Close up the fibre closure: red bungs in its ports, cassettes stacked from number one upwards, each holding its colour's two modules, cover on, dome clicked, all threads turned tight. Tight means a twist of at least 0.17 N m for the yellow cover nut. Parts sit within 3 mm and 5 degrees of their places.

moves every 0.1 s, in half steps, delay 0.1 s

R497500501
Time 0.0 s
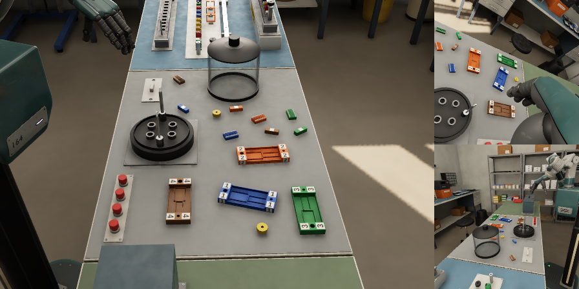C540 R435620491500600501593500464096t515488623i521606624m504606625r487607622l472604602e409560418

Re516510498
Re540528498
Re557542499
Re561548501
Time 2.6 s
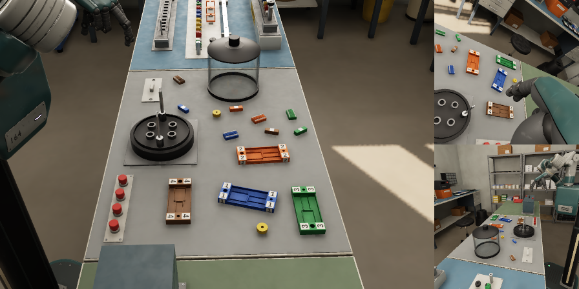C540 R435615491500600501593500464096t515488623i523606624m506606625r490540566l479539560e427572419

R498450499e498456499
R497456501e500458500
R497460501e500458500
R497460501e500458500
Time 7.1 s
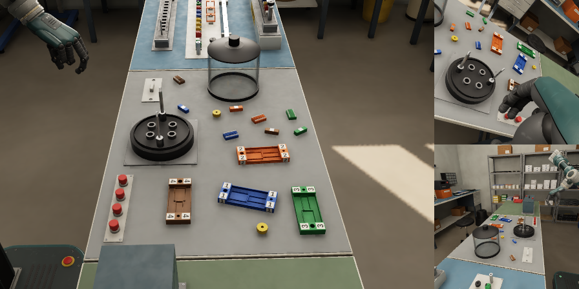C540 R410642494500600501596500473036t515521624i524572626m506571625r490540566l479539560e404557429

R575600400498518499500t501516497i499492498m500492498r500500498l500500498
R575600400499518497500t500501500i500499500m500499500r500499500l500500499
R574598404499518497500t501509498i499496499m500496499r500500499l500500499
R568598412499518497500t499494501i500504501m500504501r500500501l500500501e513606416
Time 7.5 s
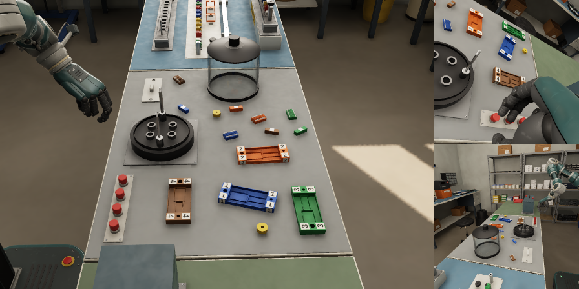C540 R426664472499600501592501461022t516529623i523566624m506566624r490540565l479539559e410571413

R552594433499514497500e513622427
R536588455499508497500e507616444
R520566480497504497500t500498501e508580477
R506542496
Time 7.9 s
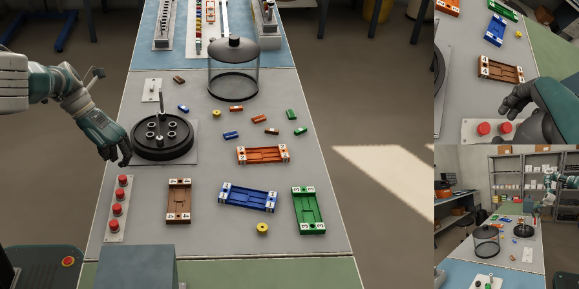C540 R437684456499600501588501452031t515524624i523569625m506570625r490540566l479539560e412593398

R500518504
hold
hold
hold
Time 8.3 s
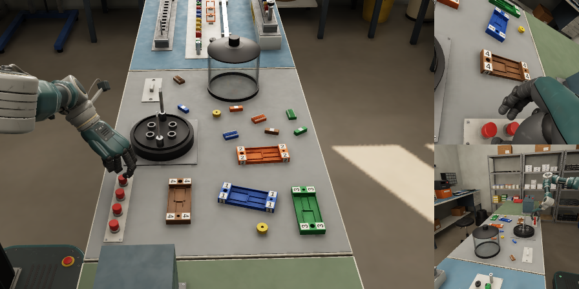C540 R438690456500600500587500451031t515524625i523570625m506570625r490540566l479539560e413599398

hold
hold
R498496504
hold
R497498503
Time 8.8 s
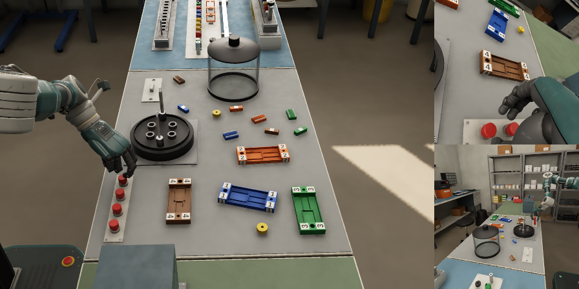C540 R438690456501600500587499451031t515524625i523570625m506570625r490540566l479539560e413599398

hold
hold
R498508504
R499518506502500501500t500504500i500497500m500498500
R499532506t500506500i500495500m500495500
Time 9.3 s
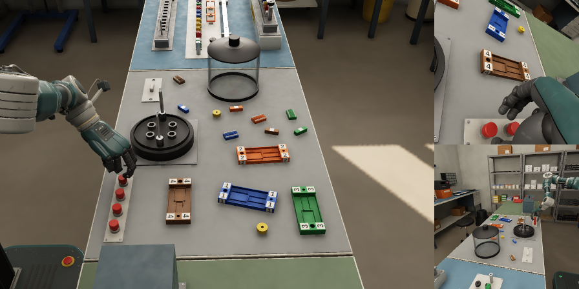C540 R438691456500600500587500451031t515524625i523570625m506570625r490540566l479539560e413599399

R498540504i500495500
R497536501t500505500i500495500m500495500
R497524501t500504500i500495500m500495500
R499510502t500504500i500495500m500495500
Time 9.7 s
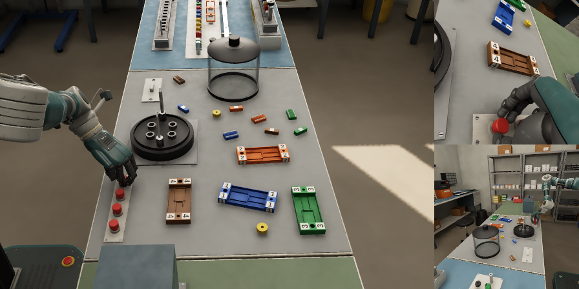C540 R438698457500600500587500451019t515530625i523564626m506564625r490540566l479539560e415604400

Rt500499500i500500499m500495500
Rt500505498i500497499m500499499
Rt501513496i499494498m500497498r500500498l500500498
Rt502517495i499492498m500495497r500500497l501500497
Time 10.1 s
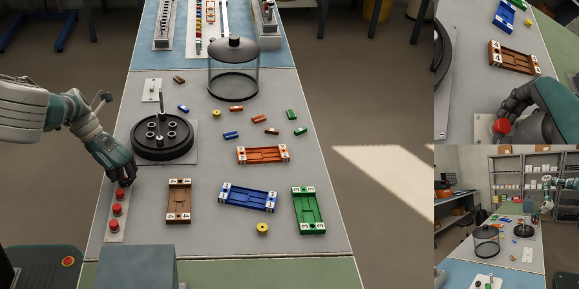C540 R438699457500600501587500451016t515530624i524562625m506561625r490540566l479539560e415605400

Rt502515496
R497490501i499492498r500500497l501501497
R497474501i498491498m500494498r500500497
R496444514500496500500t502514495i498491497r500500497l500500498
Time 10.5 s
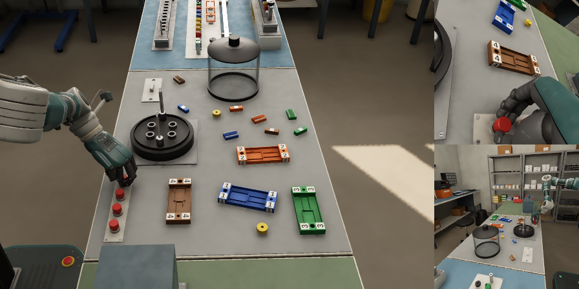C540 R438698456500600501587500451014t515532624i524562626m506561625r490540562l479540556e415605400

R493412536500490500500t502515495m500493497r500500497l500500498
R494392572500480500500l500500498
R501390610500466500500t502517495i498490497r500501497l500501498e510428557
R517410633500458500500t502518494m499493497l500501498
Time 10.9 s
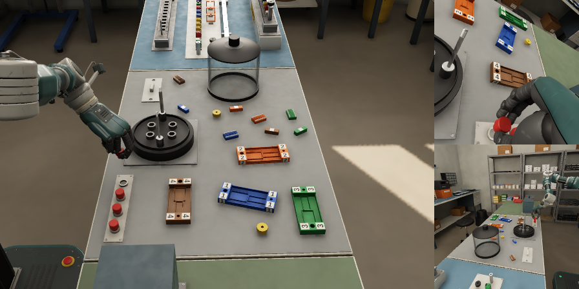C540 R437679467500600501592500461014t515532624i524562625m506561625r491540559l479540553e414595402

R538440635502454501500
R564474621502452501500t503518494i499489496m500492497r499501499l500501499
R590500604504450500500t503519494r499501499l500501499
R603530583504454500500
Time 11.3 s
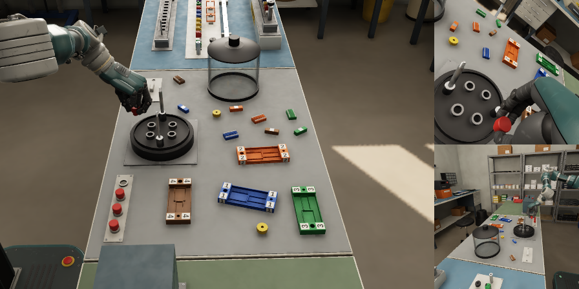C540 R447668494499600501600501494014t515532624i524562625m506561625r490541557l478541551e418587417

R603560559503462499500r500501499
R580570536501474498500
R543558517501486498500
R514536504
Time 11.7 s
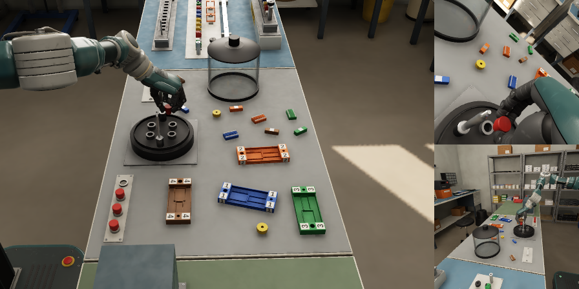C540 R466679505498600502598502518014t515533624i525562625m507561625r490542556l478542551e422596425

hold
R499506497
hold
hold
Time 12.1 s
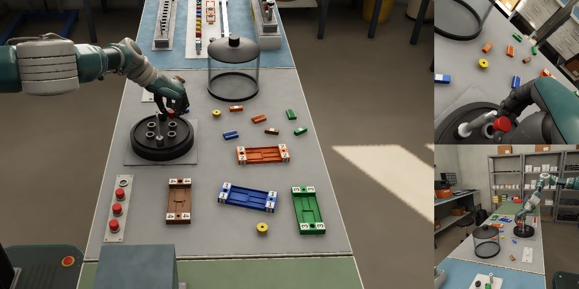C540 R467683505498600502598501519014t515533624i525562625m507561625r490542556l478542551e423600426

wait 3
R497500501
hold
hold
R497510501503500499500t505528488i496484494m499487494r500501500
R498522499503502497500t505533484i496481492m499484492
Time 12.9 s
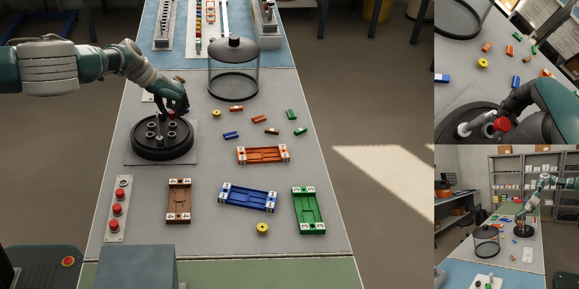C540 R467683505499600502598501519014t515533624i525562625m507561625r490542556l478542551e423600426

R496528498t505535484i496480492
R497526501
R498526504e502532496
R498526504t504531486i496481493m498486493e502538496
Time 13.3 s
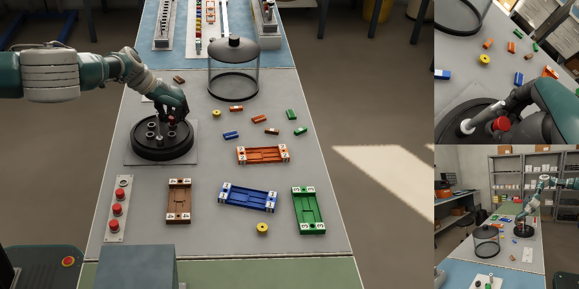C540 R467688504500600504598500518013t516533624i524562625m507560625r490543556l478542551e423604426

R497532501t504533484e501532498
R498536499t504535483i496480492m498486493e502528501
R499538497t503535483i497481492e502526501
R499536497e501520503
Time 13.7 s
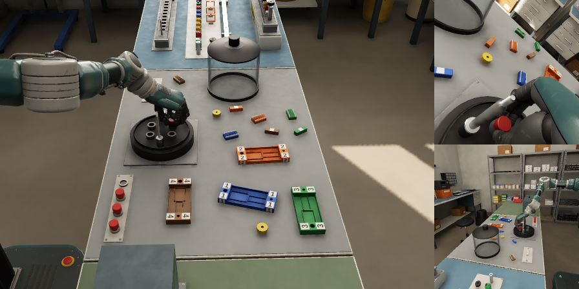C540 R467690505501600504598498518012t517533624i523561625m505558622r490543556l478542551e423608425

hold
hold
hold
R498518495
R498506495t502528489i497488496m501491498
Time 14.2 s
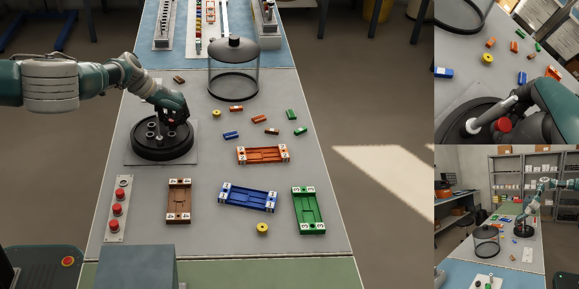C540 R467691505501600504598498518011t516532624i525559625m505557621r490543556l478542551e423609425

R500504496t501509498i499495499m500496499
Rt500499500i500500499m500500499
Rt499499500i500501499m499501499
Rt499499500m500502500
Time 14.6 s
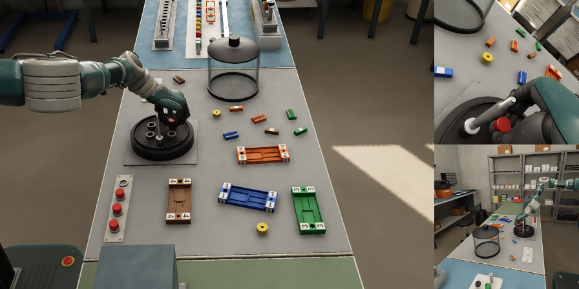C540 R467691505500600504598499518014t517530625i525560625m505557622r490543556l478542551e423608425

R496502498t499499499i500502500m500503500
Rt500495499i500505500m500508502r500499501l500499501
Rt499495500i499507501m501512504r500500503
Rt499497501m501511504r500499504l501498505
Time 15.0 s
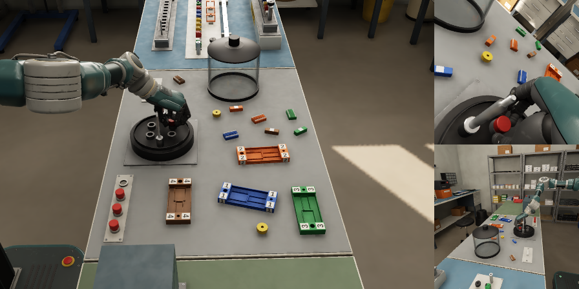C540 R467691504500600504598500518019t516528624i525564625m505561621r490543556l478542551e423608425

Rm501504502r500499503l501499504
R498496504t500501500i499500500m501499501r500497504
R499486502r500498504l501499503
R496468500t500499500i500501500m500501500r500498503
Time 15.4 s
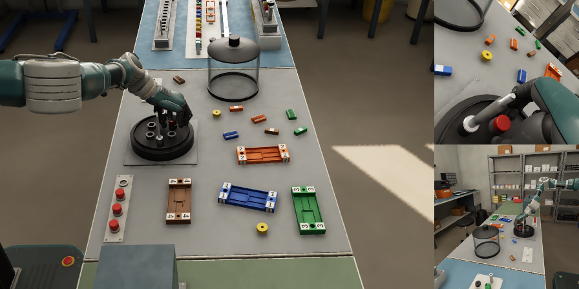C540 R467691504500600504598500518030t515525625i524569625m506569625r490541561l479540555e423608425

R485442495500498500500t500498500r500500502l500499502
R469418486500496500500r500500502l500500502
R443402466498492499500
R420402444498486499500r500501501
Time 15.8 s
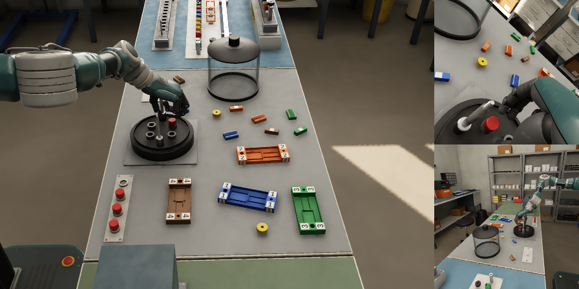C540 R464680503500600504598499519031t515524625i524570625m506570625r490540565l479539558e422601420

R409422424497482501500
R410452412497482501500
R423498402497482501500e438492389
R439538396497482501500e434520392
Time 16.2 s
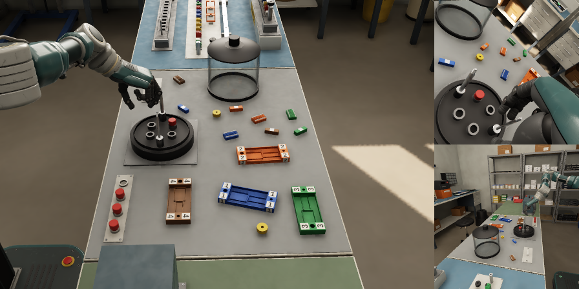C540 R447663488500600503595499530032t515523624i524570625m506570625r490540566l479539559e412590400

R456572388497480501500e426544390
R469588383497480501500e415562392
R482590383497482501500e406576401
R495582388498484499500e402574415
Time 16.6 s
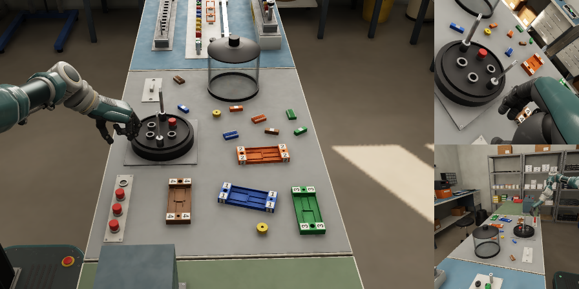C540 R437676464500600501590499543032t515523624i524570625m506570625r490540566l479539559e397597378

R503562414498488499500e426550445
R505538445e454530471
R504516476500496500500
hold
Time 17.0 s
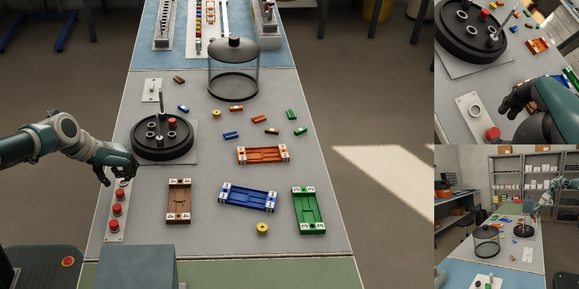C540 R438689445500600500586500551032t515523624i524570625m506570625r490540566l479539559e382609365

hold
hold
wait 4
R498506504498500499500
R498516505t500503500i500497500m500498500
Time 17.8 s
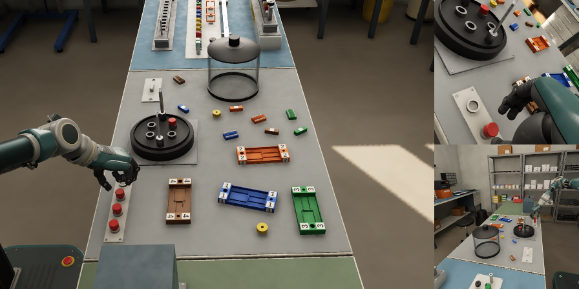C540 R438690444500600501586500552032t515523624i524570625m506570625r490540566l479539559e380609364

R498530504498502499500t500505500i500495500m500496500
R499536502t500505500i500495500m500496500
R497532501t500505500i500494500m500495500
R497522503t500505500i500494500m500496500
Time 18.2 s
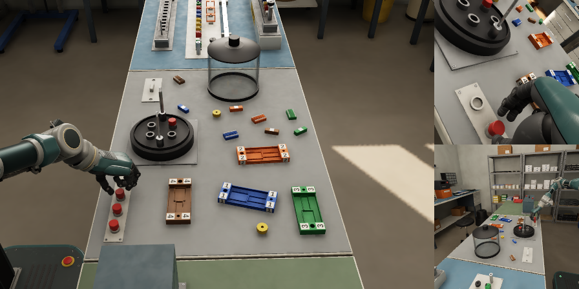C540 R438696444500600499586500551024t515528625i524566626m506567625r490540566l479539559e382612365

Rt500504500i500494500m500495500
R499504502t500499500i500499500m500495500
Rt500504499i499497499m500499500
Rt501513496i499494498m500497498r500500498l500501498
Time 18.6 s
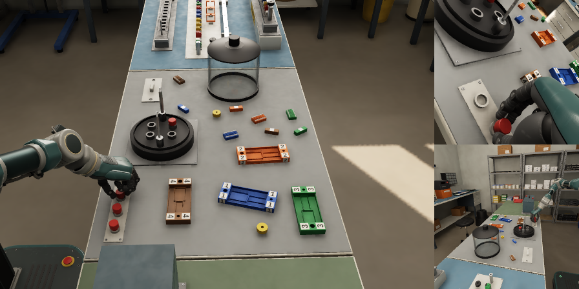C540 R438698444501600500586500551017t515530625i524561626m506562626r490540566l479539559e383614366

R497498501t501517495i499493498m500496498r500500497
R497486501t501515496m500495498l501500497
R498470504t501514496i498492498m500493498r500500497l501500498
R494446513500504500500i498492497m500493497r500500497l501500498
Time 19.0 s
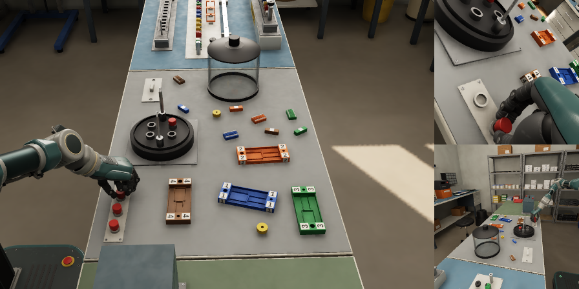C540 R438698444500600500586500551014t515533624i524560626m506563625r490540563l479540557e383613366

R486430527500512500500l500500498
R477436557500528500500r499500497l500500498e536480523
R470454587500542500500t502515495m500493497l500500498e580496556
R476476612500554500500t502517494i499491497m500492496r500501497l500501498
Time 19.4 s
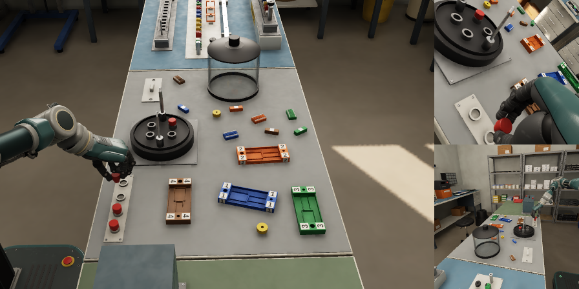C540 R435686449500600500591500542014t515532624i524560625m506563625r490540560l479540554e385609367

R484492620502562501500t502519493i498490497m499491496l500501498
R500500618502564501500r500501498
R517500615501566498500r499501499l500501499
R533500611501566498500l500501499
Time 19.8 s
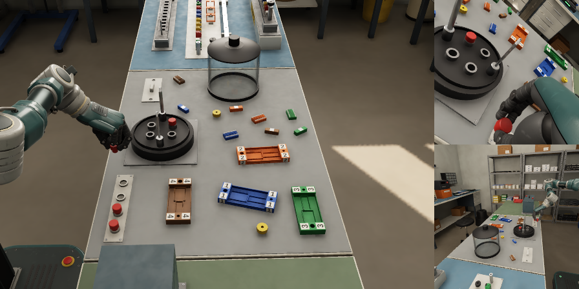C540 R433683473500600501600500501013t515533624i524560626m506563625r490541557l479541552e410614392

R547498606501564498500
R562498598502562501500t502518494r500502499
R567500585502556501500
R556500562502540501500
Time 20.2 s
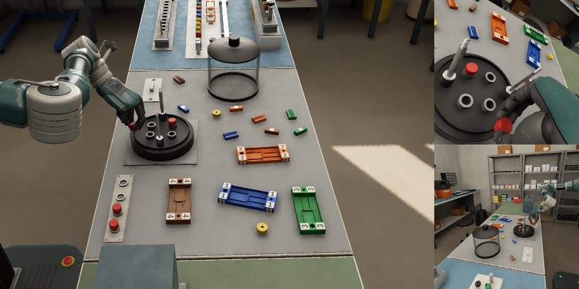C540 R443682495501600502589500455013t515533624i524560626m505563625r490542556l478542551e423621425

R537500539501526498500
R519498517
R506498505501504498500
hold
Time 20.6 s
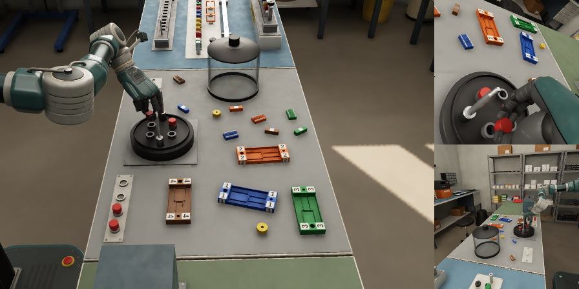C540 R452683505501600502578500437013t515533624i524560626m505563625r490543556l478542551e423623439

hold
hold
hold
R497510503501500498500t502527489i498485494m500486494
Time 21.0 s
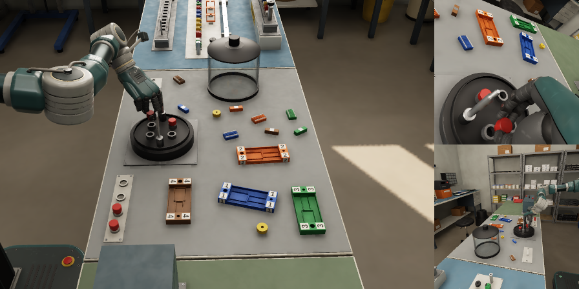C540 R452682505501600503577500437013t515533624i524560626m505563625r490543556l478542551e423623438

R497520503t503532485i497482492m500483492
R497526503t504534484i497481492
R499526502t503527489i497486495m500486494
R497528501t503524491i497488496m499487495
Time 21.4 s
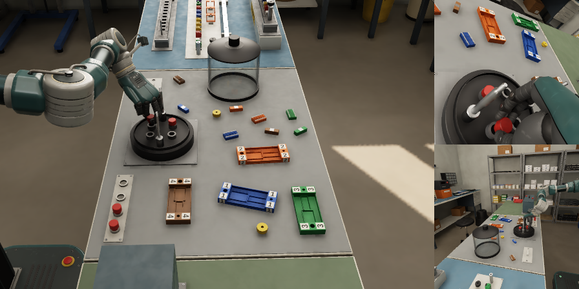C540 R452687505502600503577500437011t514534624i526557625m506562625r490543556l478542551e423625439

R497528501t504524491i496490496m499487494
R496530500500502500500t505526490i496488496m499486494
R496532498t506529487i496486494m500485493
R496536498t506533485i496484493m500484493
